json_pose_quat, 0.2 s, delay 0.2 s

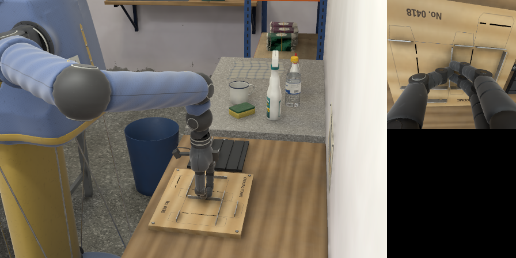R 630 -137 43, -1 8 -100, -18 98 8, 0, tips 0 -6 175, 15 4 177, -15 4 178. Base. Camera 1135 -1424 936, -34 83 -44, 93 36 -4
{"arm": {"position": [0.630, -0.137, 0.043], "rotation": [0.000, 0.090, -0.995, -0.042], "gripper": 0.000, "thumb": [0.000, -0.006, 0.175], "index": [0.015, 0.004, 0.177], "middle": [-0.015, 0.004, 0.178]}, "base": [0.000, 0.000, 0.000]}

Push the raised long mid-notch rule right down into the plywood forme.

{"arm": {"position": [0.631, -0.138, 0.049], "rotation": [0.002, 0.089, -0.995, -0.042], "thumb": [0.000, -0.011, 0.176], "index": [0.015, 0.009, 0.178], "middle": [-0.015, 0.008, 0.177]}}
